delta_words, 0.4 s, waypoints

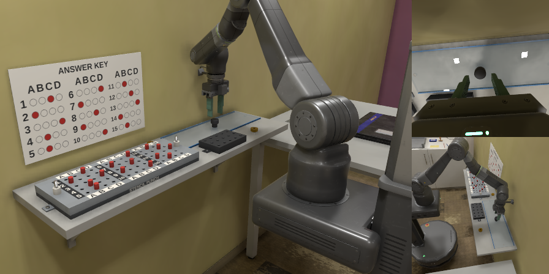R 40 430 1392, 0 100 0, 65 0 76, 50. Base. Camera 498, 0 36 93, 100 -1 0

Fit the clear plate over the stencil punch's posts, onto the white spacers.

R left 1 down 33 tipaway 0
